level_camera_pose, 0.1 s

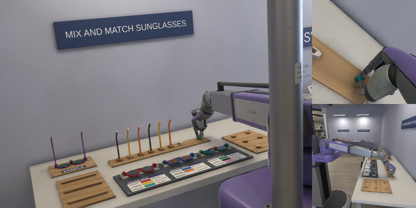R 156 516 1469, 0 100 0, -39 0 92, 0, tips 15 36 121, 16 61 122, 6 36 84, -8 31 76, -18 32 68. Base. Camera 534, -2 22 97, 99 10 0
R539629617500600500461500592000t500500500i500500500m500500500r500500500l500500500 B500500500

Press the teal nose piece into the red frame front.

R539626617t501509497i502490497m500498496r500499496l502500496
